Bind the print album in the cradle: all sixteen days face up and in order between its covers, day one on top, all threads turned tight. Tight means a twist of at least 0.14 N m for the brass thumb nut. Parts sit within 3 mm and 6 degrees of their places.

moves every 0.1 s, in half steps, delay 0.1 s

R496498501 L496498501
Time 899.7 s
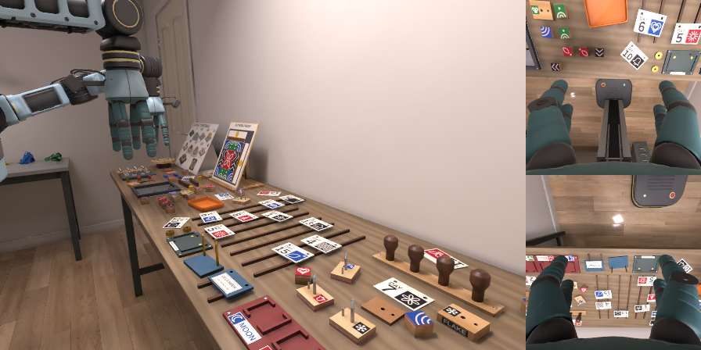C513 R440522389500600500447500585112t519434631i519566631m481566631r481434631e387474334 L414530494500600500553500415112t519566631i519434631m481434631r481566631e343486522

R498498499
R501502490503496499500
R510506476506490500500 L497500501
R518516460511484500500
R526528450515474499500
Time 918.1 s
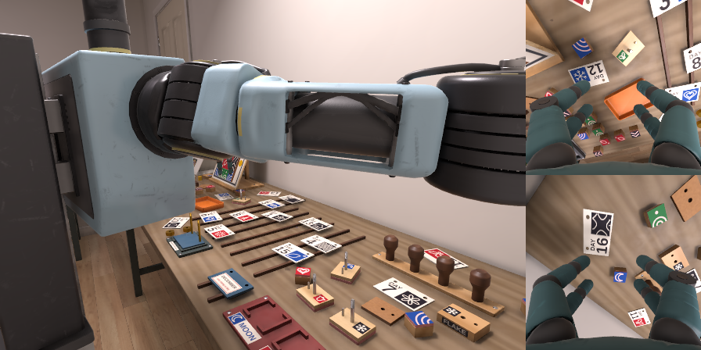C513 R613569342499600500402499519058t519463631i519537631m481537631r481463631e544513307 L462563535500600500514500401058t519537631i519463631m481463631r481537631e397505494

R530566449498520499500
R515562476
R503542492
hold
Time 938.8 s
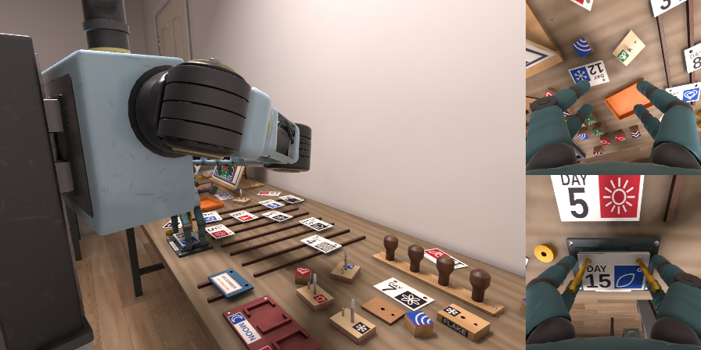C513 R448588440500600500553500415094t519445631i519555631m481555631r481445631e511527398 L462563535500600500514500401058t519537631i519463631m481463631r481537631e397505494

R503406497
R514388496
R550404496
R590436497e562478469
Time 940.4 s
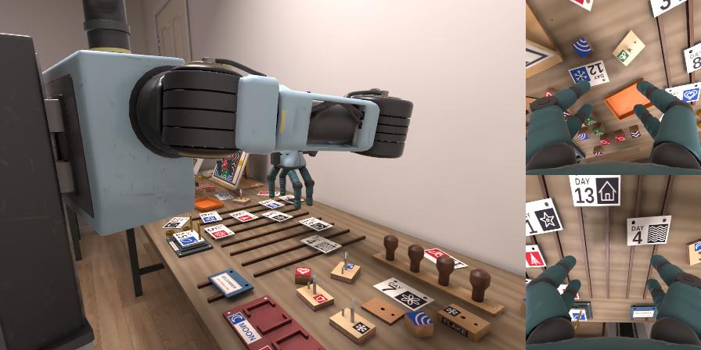C513 R518564441499600500554500416094t519445631i519555631m481556631r481445631e544515370 L462563535500600500514500401058t519537631i519463631m481463631r481537631e397505494

R615494498
R588496497
R549498498
R522498497
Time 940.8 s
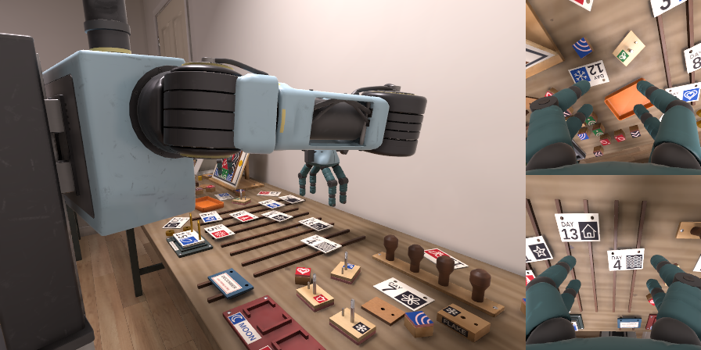C513 R538564441499600500553500415094t519445631i519555631m481556631r481445631e546514365 L462563535500600500514500401058t519537631i519463631m481463631r481537631e397505494

hold
hold
hold
B500502496
B500507485
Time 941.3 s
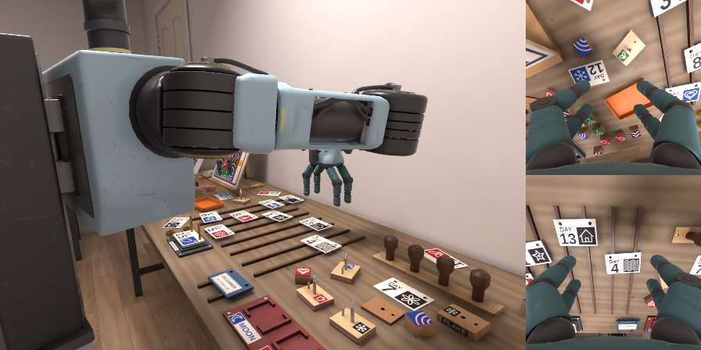C513 R539563441500600500553500415094t519445631i519555631m481556631r481445631e547513364 L462563535500600500514500401058t519537631i519463631m481463631r481537631e397505494

B501514469
B502521453
B502526441
B503529433
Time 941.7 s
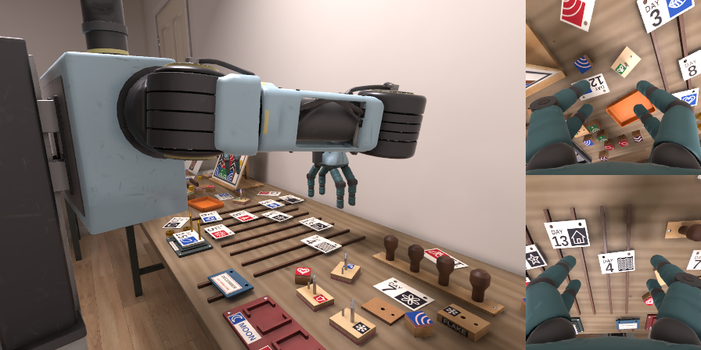C513 R542563435500600500546500411094t519445631i519555631m481556631r481445631e542513359 L472563535500600500506500400058t519537631i519463631m481463631r481537631e404505500

B503531430
B503530431
B503528436
B503524445
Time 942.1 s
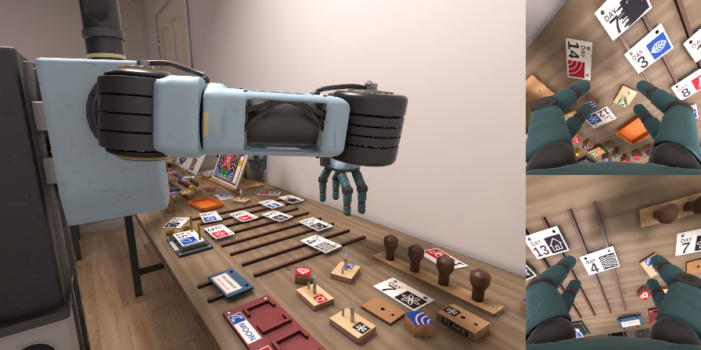C513 R545564423500600500528500404094t519445631i519555631m481556631r481445631e531513347 L497563535500600500486500401058t519537631i519463631m481463631r481537631e423505513

B502519457
B501511473
hold
hold
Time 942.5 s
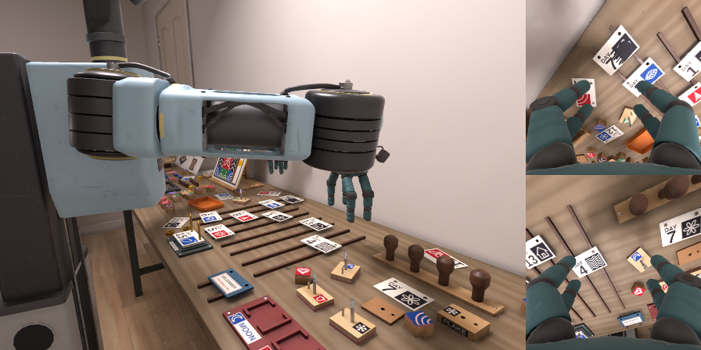C513 R546564414500600500515500401094t519445631i519555631m481556631r481445631e522513341 L514563531500600500473500404058t519537631i519463631m481463631r481537631e437505519

hold
hold
hold
L488506523
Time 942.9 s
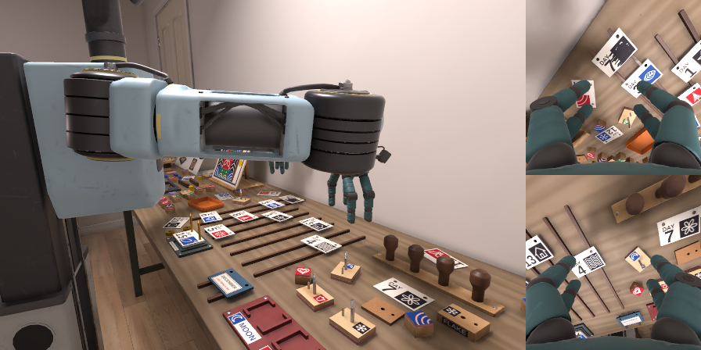C513 R546563413500600500515500401094t519445631i519555631m481556631r481445631e522513341 L514563530500600500473500404058t519537631i519463631m481463631r481537631e437505519

L477512547
L465520577
L459530594
L459552594
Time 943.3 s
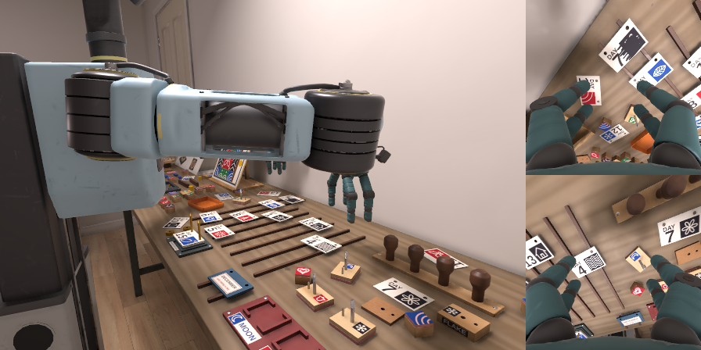C513 R546564414500600500515500401094t519445631i519555631m481556631r481445631e522513341 L511565538500600500473500404058t519537631i519463631m481463631r481537631e436506520

L464572579
L476576551
L488566523
L496542505
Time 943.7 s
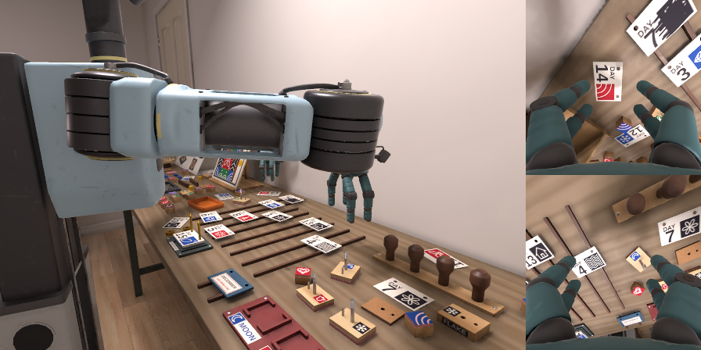C513 R546563414500600500515500401094t519445631i519555631m481556631r481445631e522513341 L505576552500600499473499404058t519537631i519463631m481463631r481537631e436510520

hold
hold
hold
hold
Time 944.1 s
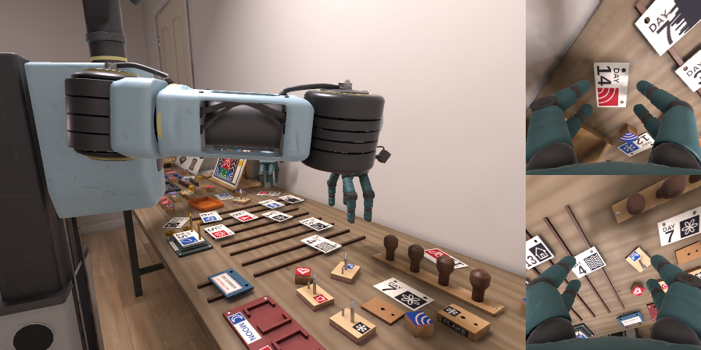C513 R546563414500600500515500401094t519445631i519555631m481556631r481445631e522513341 L504582553500600500473500404058t519537631i519463631m481463631r481537631e436512520

L494514500
L490532503
L490546503
L493548502
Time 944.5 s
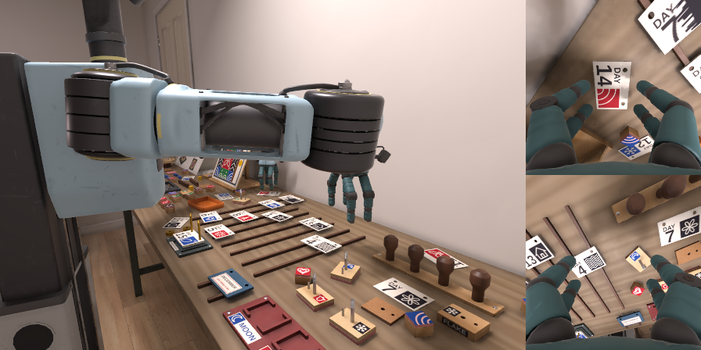C513 R546563414500600500515500401094t519445631i519555631m481556631r481445631e522513341 L503585554500600500473500404058t519537631i519463631m481463631r481537631e436513520

L496536499
L497520497
hold
hold
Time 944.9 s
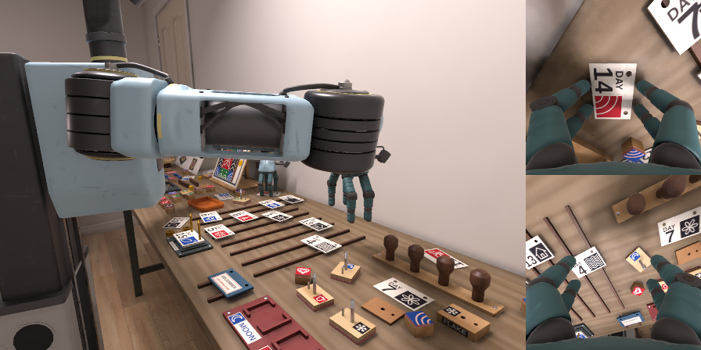C513 R546564414500600500515500401094t519445631i519555631m481556631r481445631e522513341 L503591554500600500473500404058t519537631i519463631m481463631r481537631e437515519

hold
Lt500488500i500512500m500512500r500488500
L499498497
Lt500488500i500512500m500512500r500488500
Lt500498499i500503499m500503499r500497499
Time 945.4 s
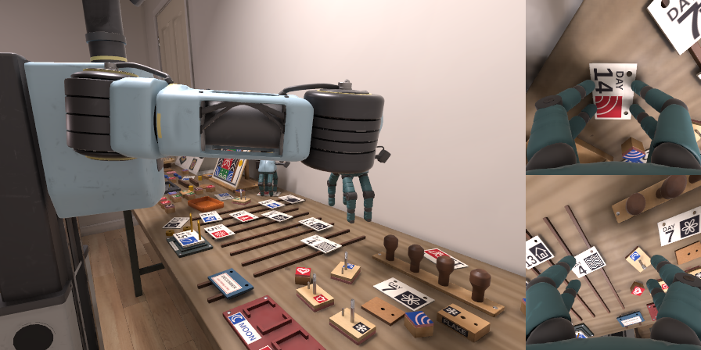C513 R546563414500600500515500401094t519445631i519555631m481556631r481445631e522513341 L503591554500600500473500404041t519528631i519471631m481471631r481530632e437515519

L501502498t500495499i500508499m500508499r500492498
Lt500493498i500510497m500510497r500490497
Li500510498m500510498
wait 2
L499472497
